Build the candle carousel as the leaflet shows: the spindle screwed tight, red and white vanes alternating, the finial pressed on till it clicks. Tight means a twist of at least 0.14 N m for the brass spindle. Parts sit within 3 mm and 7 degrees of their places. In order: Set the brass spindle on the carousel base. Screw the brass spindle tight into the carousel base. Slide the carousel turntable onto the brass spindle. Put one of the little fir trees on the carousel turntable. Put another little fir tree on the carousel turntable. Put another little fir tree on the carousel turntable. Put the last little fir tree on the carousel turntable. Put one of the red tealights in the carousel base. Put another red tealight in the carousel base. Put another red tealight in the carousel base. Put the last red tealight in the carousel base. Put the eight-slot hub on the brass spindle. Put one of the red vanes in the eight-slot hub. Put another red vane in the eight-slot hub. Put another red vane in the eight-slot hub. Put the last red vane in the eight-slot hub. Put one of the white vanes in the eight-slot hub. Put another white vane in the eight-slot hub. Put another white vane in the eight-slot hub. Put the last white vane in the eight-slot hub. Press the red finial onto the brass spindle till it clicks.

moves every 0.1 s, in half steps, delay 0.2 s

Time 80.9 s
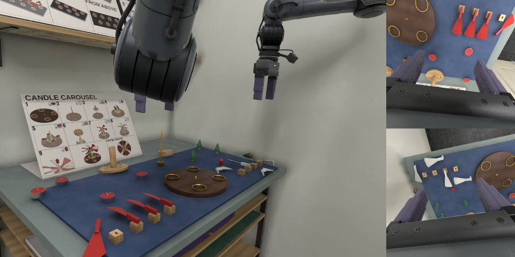C511 R566513478500600500438500422094e634430460 L478523422500600500438500422094e490495338

hold
R500494500 L500494500
R500480500e500482500 L500480500e500482500
R500464500e500464500 L500464500e500464500
R500454502e500458500 L500454502e500456500
R500454500e500458500 L500454500e498458501
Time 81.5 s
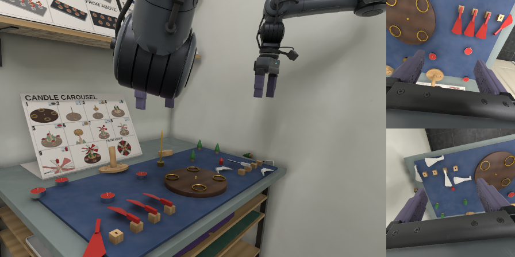C511 R566510477500600500438500422094e634429460 L478519422500600500438500422094e489493338

R500458500e500458500 L500458500e498460501
R500470500e500462500 L500470500e502464499
R500486500e500472500 L500486500e505476497
hold
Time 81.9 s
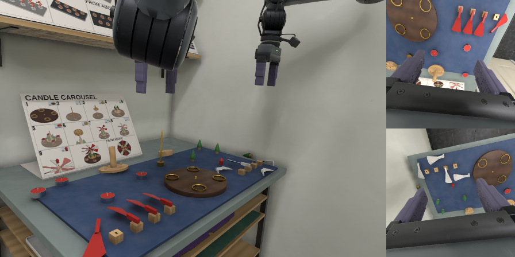C511 R566500478500600500438500422094e634419460 L478510422500600500438500422094e489484339

hold
hold
R500498500
hold
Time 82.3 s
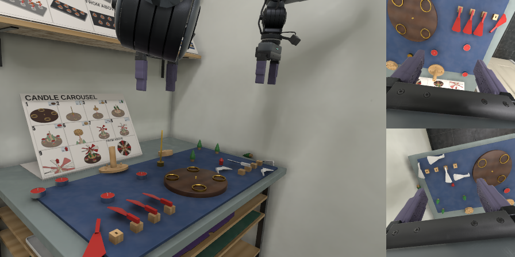C511 R566499478500600500438500422094e634416460 L478509422500600500438500422094e490481338

R498502500
R494506501501498504500
R487512503502496509500
R479520503503494511500 L500500498
R472526506505492514500
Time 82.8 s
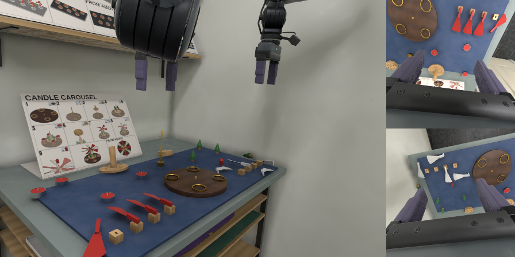C511 R565500478499600500438500422094e634417460 L478509422500600500438500422094e490481338

R466532506508490518500
R459536507509490521500e516562477
R454538510513492524500e513568472
R450540513515492524500e512572468
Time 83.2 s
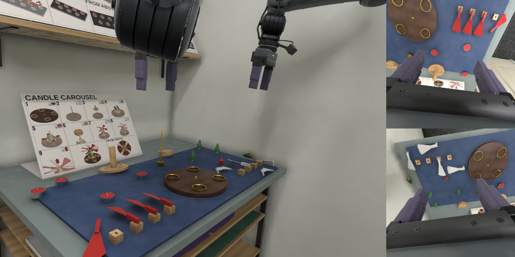C511 R559505479488599504443496418094e636423457 L478509422500600500438500422094e490481338

R452542511517494523500e511576462
R450542513520496521500e509582455
R454542513522500520500e504584448
R458542512523504516500e500586440
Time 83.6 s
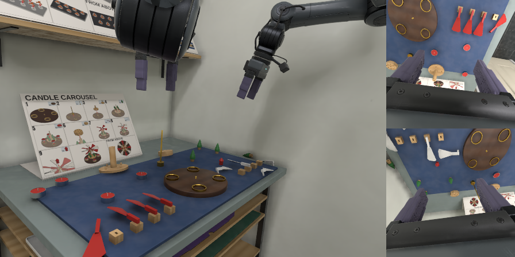C511 R549514481471595513449496414094e638439451 L478509422500600500438500422094e490481338

R465544508522506511500e495586435
R470546503521510507500e488584431
R478550497518512500500e483582426
R487552487514514495500e476578420
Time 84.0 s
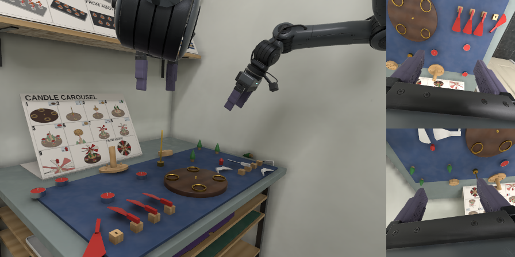C511 R539524484460587529448504415094e638457439 L478509422500600500438500422094e490481338

R493554476509514490500e471574417
R496556466503514486500e464568417
R499558452497514485500e459560416
R500556440492514482500e456550417
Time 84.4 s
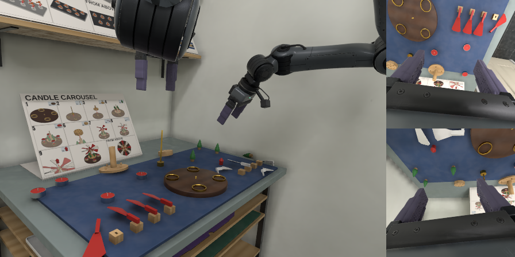C511 R536535481467585541440515421094e632475422 L478509422500600500438500422094e490481338

R498552430486510480500e453544423
R494546420482508481500e451536429
R493542416478506482500e453528431
R491536411475502484500e453522437
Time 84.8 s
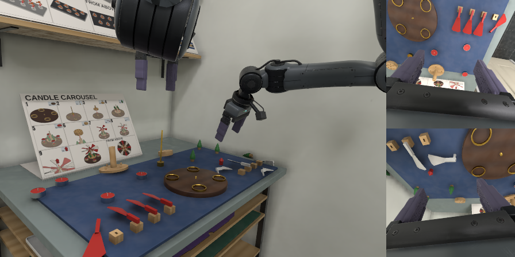C511 R535548469482591537435518426094e622487404 L478509422500600500438500422094e490481338

R488528413477500486500e456518442
R487522417476500488500
R486516423475498492500
R485510435479498493500
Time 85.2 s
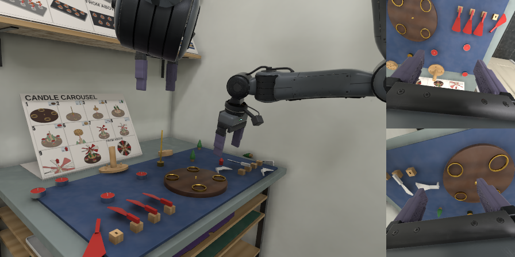C511 R533556450494598521436512424094e611492389 L478509422500600500438500422094e490481338

R487506443483498494500
R489502458486498497500
R492502471490498500500
R497502487
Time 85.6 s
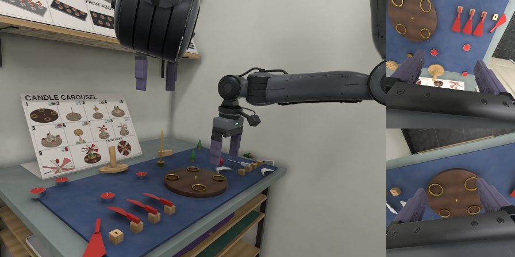C511 R530558434500600504437503422094e604494381 L478509422500600500438500422094e490481338

R501500496
hold
hold
hold
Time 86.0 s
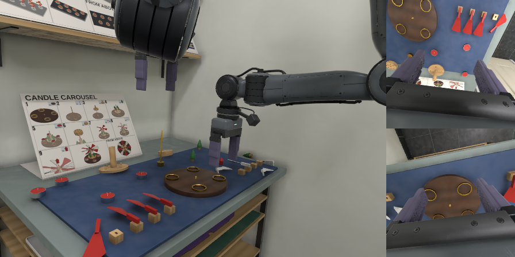C511 R529559430500600500438500422094e602494378 L478509422500600500438500422094e490481338

B502496500
B508488500
B514478500
B520469499
B525461499
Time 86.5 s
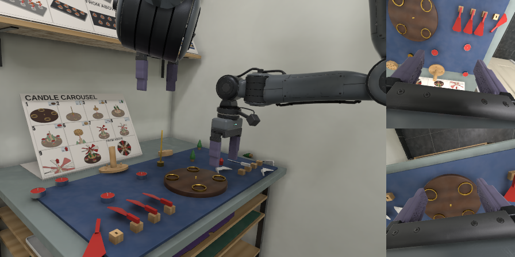C511 R529559432500600500438500422094e602494380 L478509424500600500438500422094e490481341

B529454499
B531449499
B533447499
R500500500 B534447499
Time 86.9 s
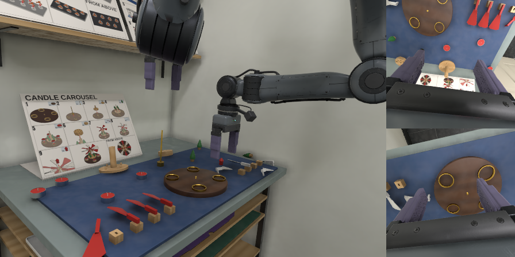C511 R531559452500600500438500422094e605494400 L480509444500600500437500422094e492481360

B533448499
B531450499
B529455500
B525462500
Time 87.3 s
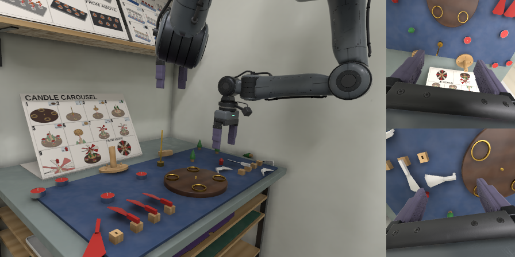C511 R535559481500600500437500422094e608494428 L484509472500600500437500422094e495481389

B519469499
B514478499
B508488500
hold
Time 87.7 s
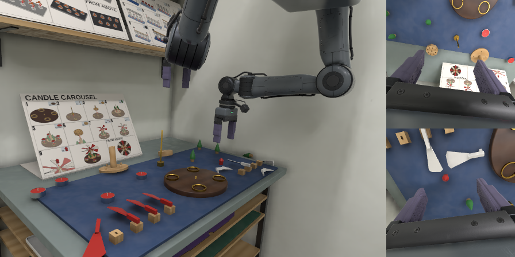C511 R537558502500600500437500422094e610494448 L486509494500600500437500422094e498481410

hold
hold
hold
hold
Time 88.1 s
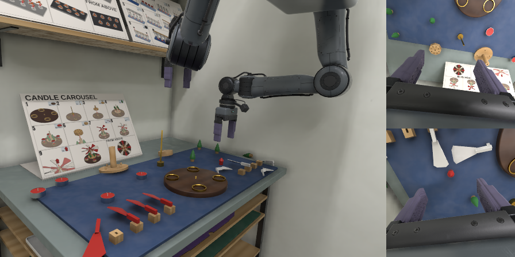C511 R538559505500600500437500422094e611494452 L487509497500600500437500422094e498481413

hold
hold
L496502501500500502500
L489506502499498506500
L481510504498498508500e498500500
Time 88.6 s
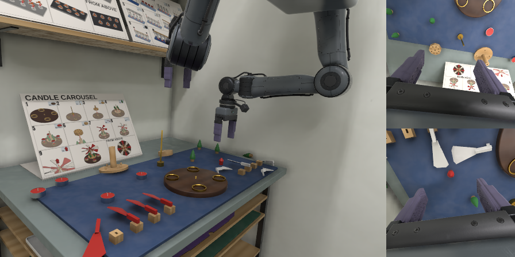C511 R538559505500600500437500422094e611494452 L487509497500600500437500422094e498481413

L472514506497498512500e498500500
L467518509497498514500e494498501
L461522509498498516500e490496500
L458526511500498518500e490498498
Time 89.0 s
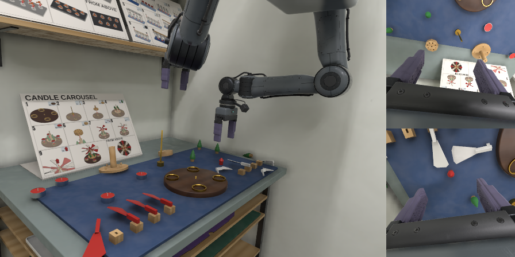C511 R538559505500600500437500422094e611494452 L483511498494600498438495422094e497481413

L458530512500498518500e490498500
L459534515502500517500e488496499
L464538514505500514500e486496499
L469542511506502510500e486496499
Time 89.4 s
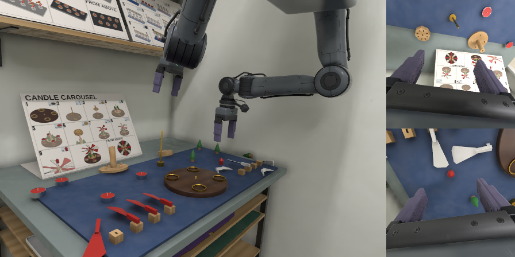C511 R538559505500600500437500422094e611494452 L474517500481598497441486421094e495480414

L475544508505502505500e486496499
L486548505506504501500e486496499
L496550499507504498500e484496498
L502548492506502491500e486494499
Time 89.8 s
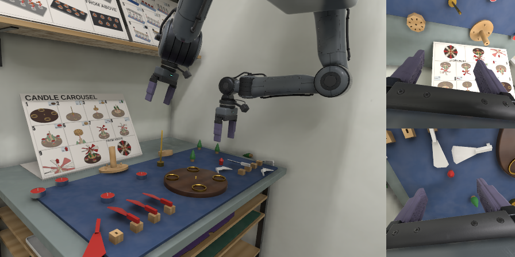C511 R538559505500600500437500422094e611494452 L467526503473596500441483421094e492479414

L510546486503502486500e488494499
L515546479502502484500e488494499
L519542474500500484500e488496499
L522534470498500483500e489496502
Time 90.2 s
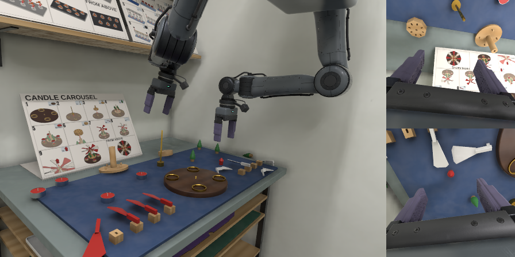C511 R538559505500600500437500422094e611494452 L467537501478597504439490421094e489477413

L522528470496500483500e491494502
L520522470496498483500e493494502
L517516471496498485500e493496502
L514512477497500489500e495496503
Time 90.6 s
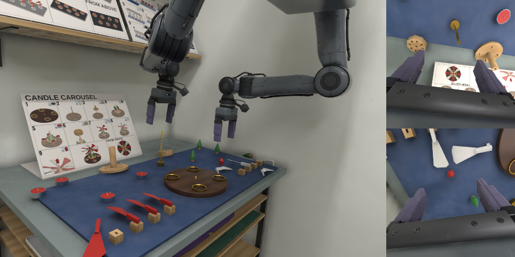C511 R538559505500600500437500422094e611494452 L472545495490599503438496422094e486477413

L510508486498500491500e497496503
L506504493e499498504
hold
L500500498498500500500
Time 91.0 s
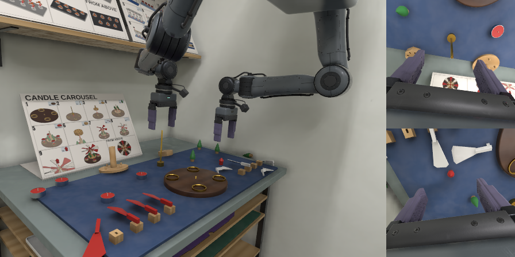C511 R538559505500600500437500422094e611494452 L475548490499600501438500421094e485476413

hold
hold
L500498502500500500460
L500498502500500500460
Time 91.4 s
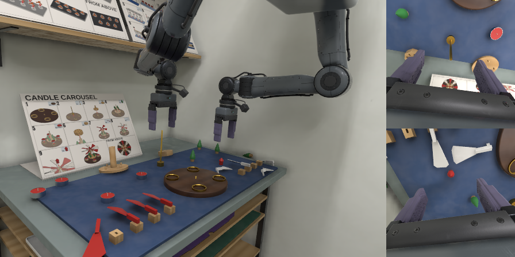C511 R538559505500600500437500422094e611494452 L475548489500600500439500421094e485476413

L500500500500500500460
L500500500
hold
L500500500500500500460
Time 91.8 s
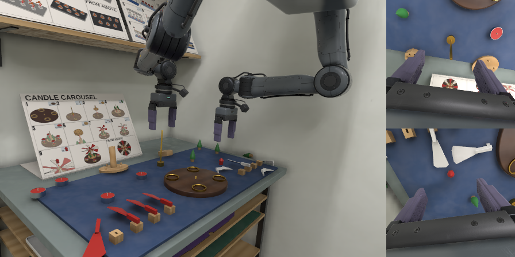C511 R538559505500600500437500422094e611494452 L475548489500600500439500421086e485476414

L500500500500500500464
hold
hold
hold
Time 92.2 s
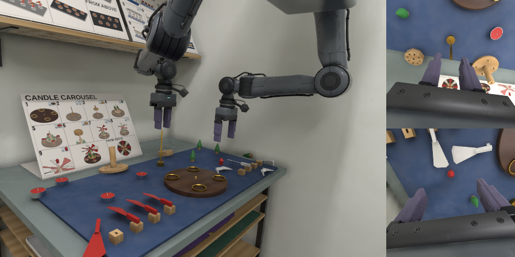C511 R538559505500600500437500422094e611494452 L475548489500600500439500421029e485476414

L500520500
L500542500
L500550498
L498548500
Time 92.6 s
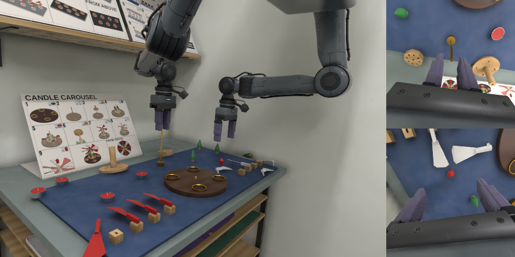C511 R538559505500600500437500422094e611494452 L475551490500600500439500421028e484476413

L498540500
L500528500
L500514500502500500500
L500504500
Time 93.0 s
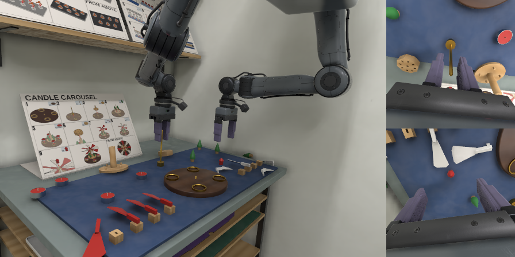C511 R538559505500600500437500422094e611494452 L475561489500600499439500421028e484476413

hold
L502500500500500500472
hold
hold
hold
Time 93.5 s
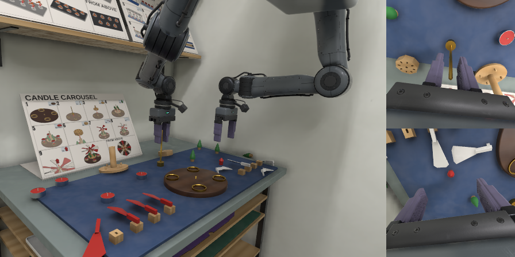C511 R538559505500600500437500422094e611494452 L475562489500600500439500421028e484476413

hold
hold
hold
hold
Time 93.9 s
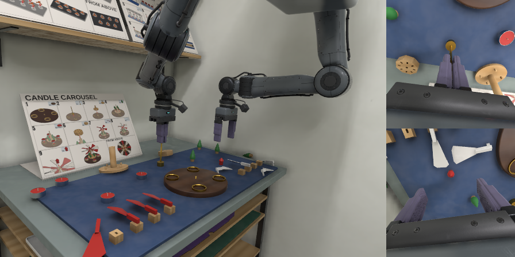C511 R538559505500600500437500422094e611494452 L475562489500600500439500421005e484476413

L500482502
L502464499502500499500
L517452488508500494500
L536450470515500487500
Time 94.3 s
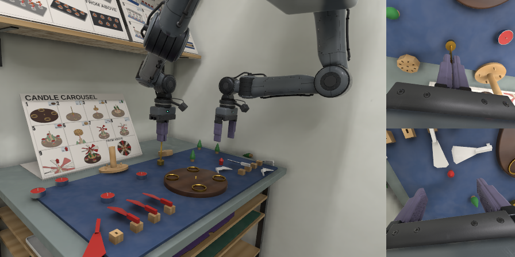C511 R538559505500600500437500422094e611494452 L475559489500600500439500421005e484476412

L560466447523500481500
L579486427528500478500e545562383
L589496414518500484500
L584496417505500495500e519526414
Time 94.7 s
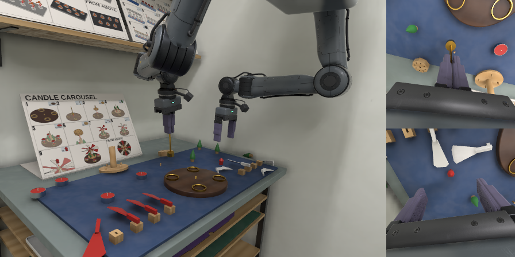C511 R538559505500600500437500422094e611494452 L485550481511598515440518422005e489485400

L564498441495502505500e441490453
L541500456488502507500e397460494
L528502461484500508500e396446522
L530504460484500508500e411444538
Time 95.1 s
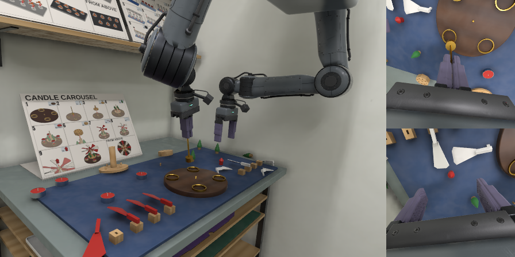C511 R538559505500600500437500422094e611494452 L501550466512598518439521423005e489491381

L528504459484500508500e426442550
L526512459483500510500e452452554
L523522462485500511500e475464552
L516518475490500508500e492480535
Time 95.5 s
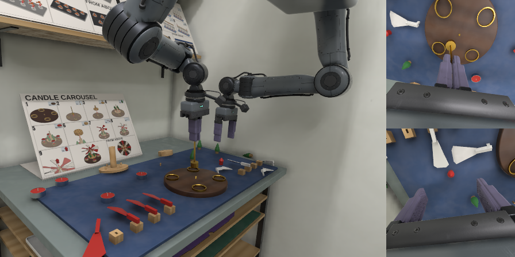C511 R538559505500600500437500422094e611494452 L507550457504600506438508422005e470479388

L504506491495500503500
hold
hold
hold
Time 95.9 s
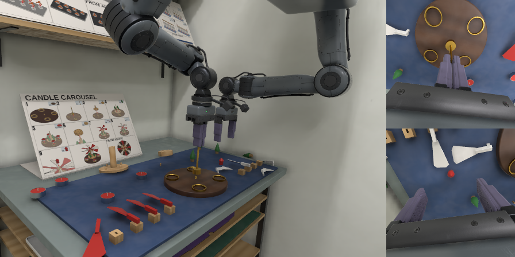C511 R538559505500600500437500422094e611494452 L510553453500600500438500421005e467474395

L500504500
L498508500e493494502
L498510500e488488505
L498510500e490490506
L500510500e495496503
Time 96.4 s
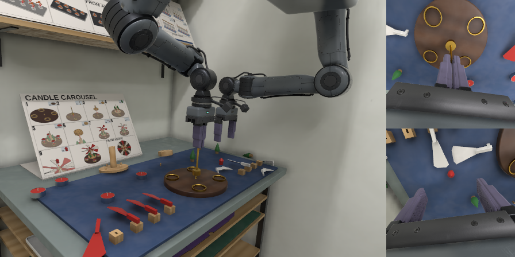C511 R538559505500600500437500422094e611494452 L510555453500600500438500421005e466474395

L500510500
L502510500
L500510500
L500500500
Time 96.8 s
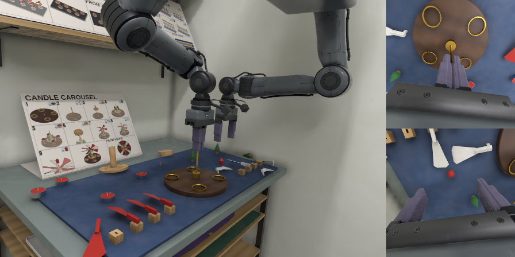C511 R538559505500600500437500422094e611494452 L510557453500600500438500421005e465473396

hold
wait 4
L500500500500504500500
L500500500500534500500
L500502500500570500500
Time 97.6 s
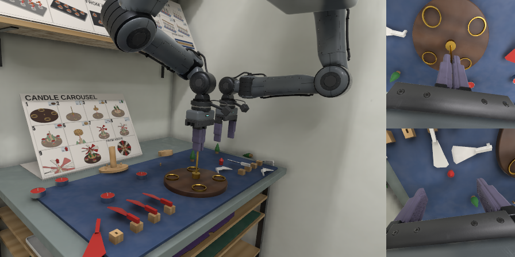C511 R538559505500600500437500422094e611494452 L510557453500600500438500421005e465473396

L500502500500588500500
L500504500500590500500
L500504500500590500500
L500502500500590500500
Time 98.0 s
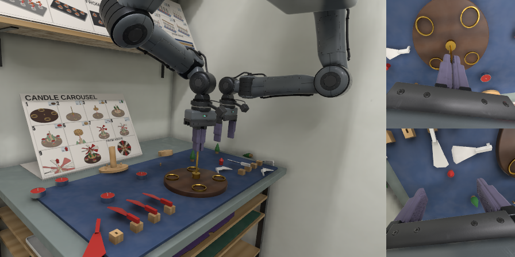C511 R538559505500600500437500422094e611494452 L510557453500600500415500448005e463470398

L500502500500590500500
L500502500500590500500
L498502500500590500500
L498502500500590500500
